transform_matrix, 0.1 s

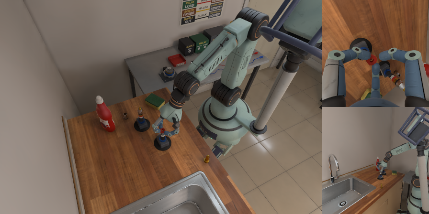R 400 -4 109, 47 -3 -88, 40 -88 24, 23, tips 0 -20 133, 15 9 132, -17 11 133. Base. Camera 693 372 834, -40 -51 -76, -79 62 0
matrix: 0.786 0.400 0.471 0.400 0.466 -0.885 -0.025 -0.004 0.407 0.239 -0.882 0.109; gripper: 0.023; thumb: 0.000 -0.020 0.133; index: 0.015 0.009 0.132; middle: -0.017 0.011 0.133
base: 0.000 0.000 0.000

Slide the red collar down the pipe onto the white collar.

matrix: 0.785 0.400 0.472 0.400 0.466 -0.885 -0.025 -0.005 0.408 0.240 -0.881 0.103; gripper: 0.019; thumb: 0.000 -0.018 0.132; index: 0.015 0.009 0.131; middle: -0.016 0.008 0.131
